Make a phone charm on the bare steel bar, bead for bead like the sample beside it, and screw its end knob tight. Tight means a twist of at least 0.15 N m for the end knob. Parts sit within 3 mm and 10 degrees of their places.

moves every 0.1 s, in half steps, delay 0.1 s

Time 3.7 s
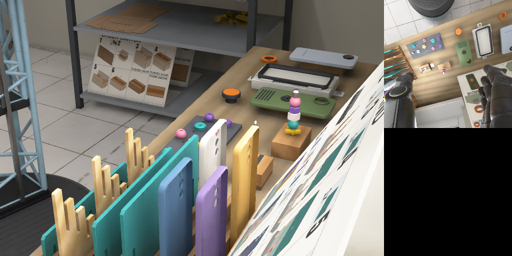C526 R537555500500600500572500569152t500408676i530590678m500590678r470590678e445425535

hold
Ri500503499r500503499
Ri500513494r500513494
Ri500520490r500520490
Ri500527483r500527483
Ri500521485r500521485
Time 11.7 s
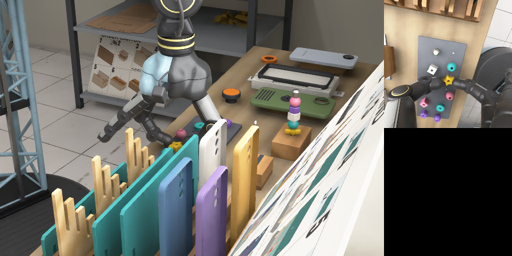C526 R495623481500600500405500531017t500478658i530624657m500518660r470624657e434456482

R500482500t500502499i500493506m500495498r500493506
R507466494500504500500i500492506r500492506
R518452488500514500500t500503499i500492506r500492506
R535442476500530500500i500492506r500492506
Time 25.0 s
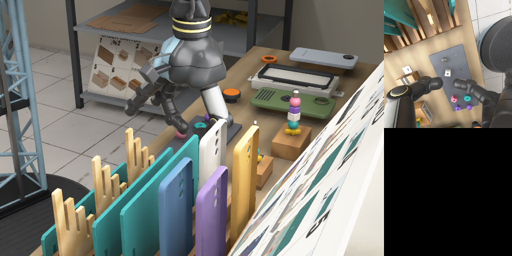C526 R501614472500600500432500573020t500477658i530624657m500521660r470624657e434452486

hold
R500514500t500501500m500498500
R498528499t500502499i500499501m500497498r500499501
R498534499t500501500i500501500m500499500r500501500
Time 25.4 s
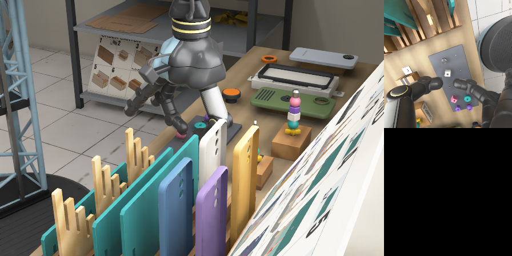C526 R501615472500600500432500573020t500477658i530625657m500520660r470624657e434453486

R500530500
R500522500
R500516500
hold
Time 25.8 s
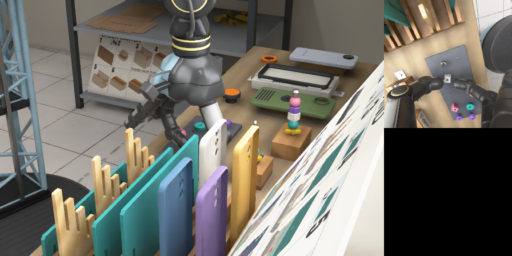C526 R500621472500600500432500573018t500478658i530625657m500519660r470625657e437457484

hold
R500498500500498500500
R500500500
hold
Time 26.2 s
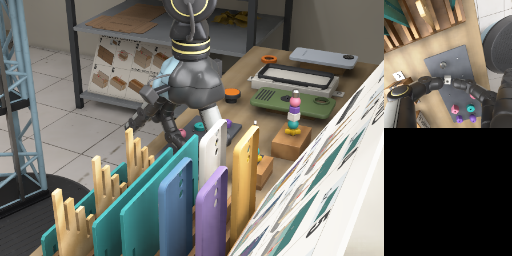C526 R500622472500600500432500573018t500478658i530624658m500519660r470624658e437457484

Rt500501500i500501499m500498500
Rt500504500m500495500
Rt500505500
Rm500495500
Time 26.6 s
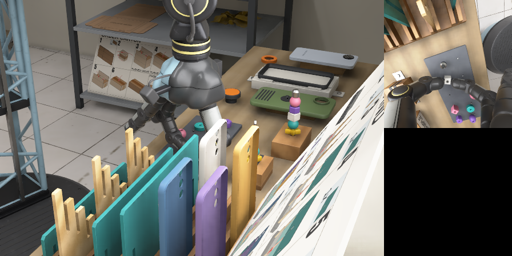C526 R500622472500600500431500573013t500480658i530623658m500516660r470624658e437458484

Rt500504500
Rt500499500i500501499m500498499
Rt500501498i500498502m500495497r500497502
Ri500494505r500493506
R500498500t500503498i500492506m500495498r500492507
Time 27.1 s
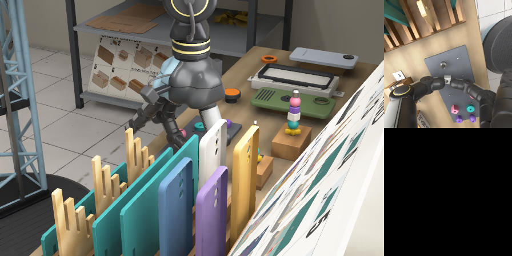C526 R500622472500600500431500573008t500482658i530622660m500513659r470621661e437458484

R500486500i500493506r500495504
R500470500500504500500i500496503r500496503
R505452498500522500500r500497502
R511442494500542500500
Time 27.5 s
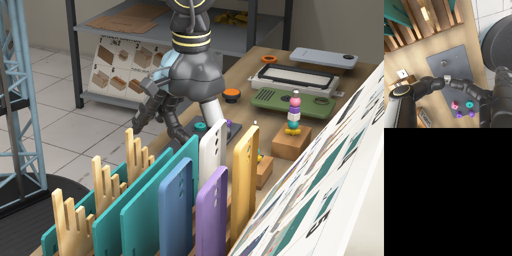C526 R501618472500600500434500575008t500482658i530612668m500513660r470613667e436455484

R517446490500560500500i500499501r500498501
R523456488500572500500i500498501r500497502
R525464489500578500500i500499501r500496503
R525468489500578500500r500495503
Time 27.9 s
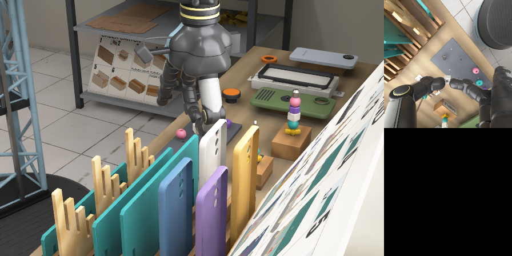C526 R505607470501600500475500597008t500482658i530609670m500513660r470610669e436448491

R525472489499578502500r500498501
R525474487499578502500e533488539
R525476489500576500500r500499500e531488538
R525476489500576500500e529492534
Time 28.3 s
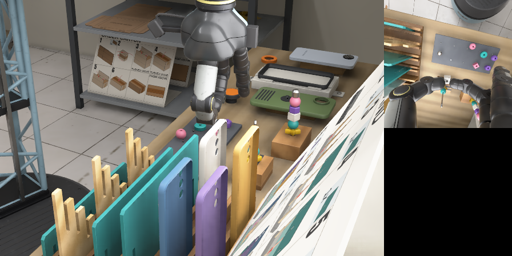C526 R510601468500600500534500594008t500482658i530609669m500513660r470607671e442445499

R525476487499578502500r500497502
R528476486499578502500r500496502
R530476487498578499500
R531478485498578499500
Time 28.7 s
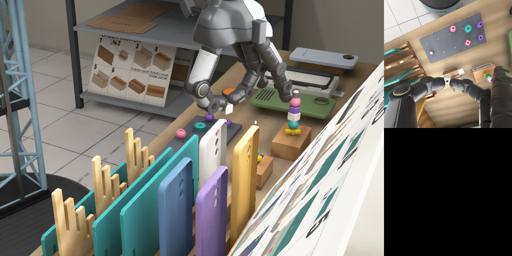C526 R516596465500600500580500560008t500482658i530609669m500513660r470603673e448443506

R536478483498576499500r500498501
R540482483500572500500
R535490485500556500500
R525500487499538502500
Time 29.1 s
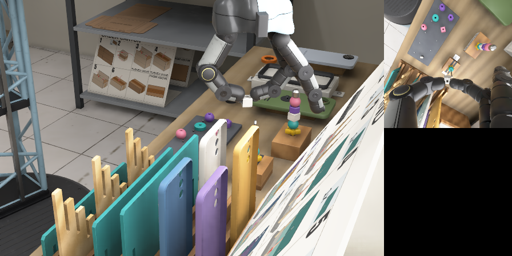C526 R524592462500600500600500508008t500482658i530609669m500513660r470600674e455444512

R514504493500518500500
hold
R498498499498500499500
hold
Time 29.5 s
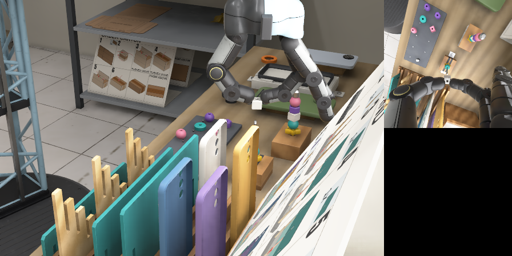C526 R526592460500600500600500496008t500482658i530609669m500513660r470600674e458447513

R500500500500500500500
hold
R499512497
R500522500
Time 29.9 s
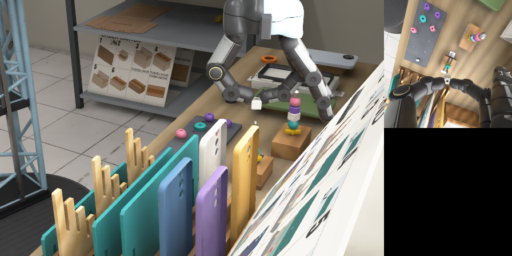C526 R526592460500600500600500496008t500482658i530609669m500513660r470600674e458447513

R500524500
R500520500
R500518500
R500518500
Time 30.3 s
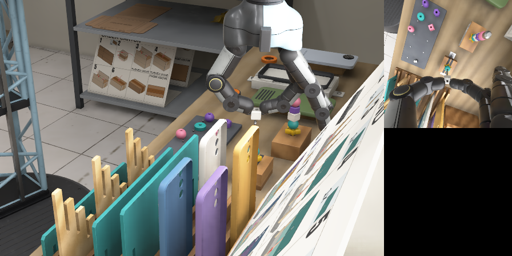C526 R526597460500600500600500496008t500482658i530609669m500513660r470600674e460449512

R498522499
R498526499
R500532500
R502532501
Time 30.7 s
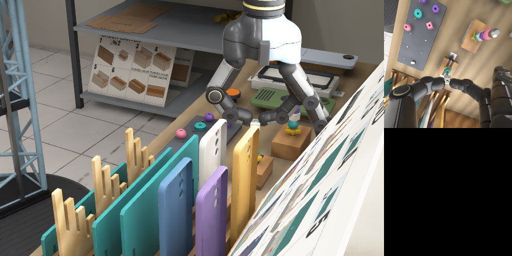C526 R526602460500600500600500496008t500482658i530609669m500513660r470600674e461452510

R500530500
R500528500
R500522500
R500512500
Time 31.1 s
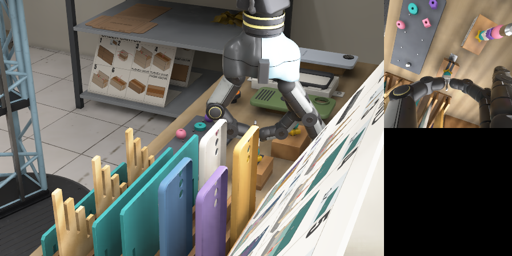C526 R526609460500600500600500496008t500482658i530609669m500513660r470600674e464456508

hold
hold
R500500500500504500500m500496499
Rt500501499i500501500m500498499
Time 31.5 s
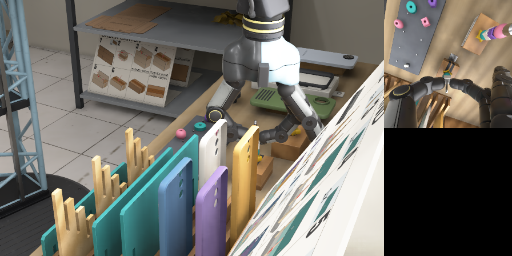C526 R526610460500600500600500495008t500482658i530609669m500513660r470600674e464457508

R500500500500504500500t500499500m500501500
R500496500
R500484500500498500500t500499500i500499501
R500466500500496500500t500498500i500501499m500503500r500504498
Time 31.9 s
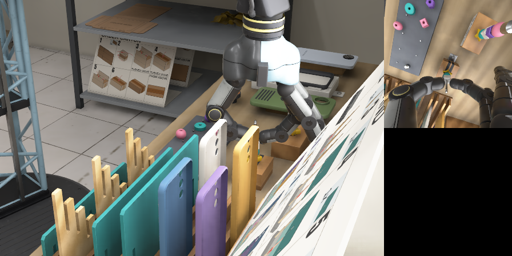C526 R526609460500600500600500493009t500481658i530610669m500514660r470600674e464456508

R498442504t500496500i500508494m500506500r500514491
R496428514500506500500t500497500i500506495r500516490
R488438552500532500500i500508494r500516489
R481462588500558500500i500513489r500512491
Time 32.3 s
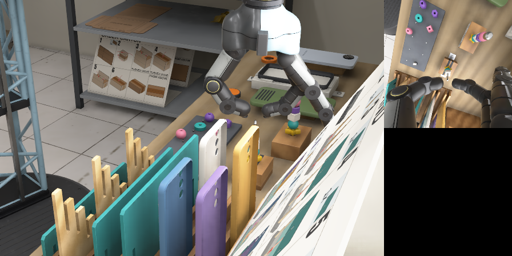C526 R526597462500600500599499490017t500478658i530611668m500519660r470614666e460449512

R479484602500572500500r500508494
R477496597499576502500
R478510589501576503500r500502498
R483524584502576501500
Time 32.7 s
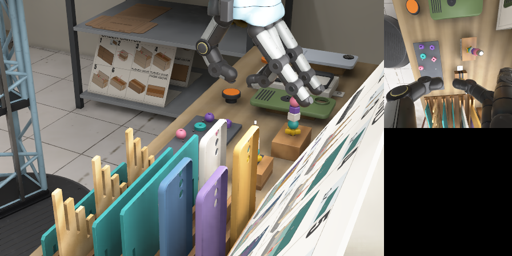C526 R521594483501600499580499440019t500478657i530619662m500520660r470623658e460439529

R484542576500576500500i500503497r500503497e535506564
R485556565500574500500e543520556
R490566548500560500500
R492566527500546500500i500503497
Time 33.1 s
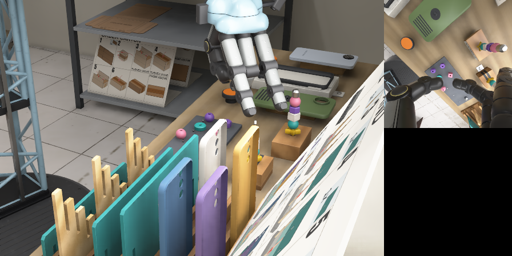C526 R518604499500600500536500407019t500478657i530617663m500520660r470622659e467440542

R495552511500530500500
R497536507500516500500
R499518502500508500500i500506495
Ri500506495
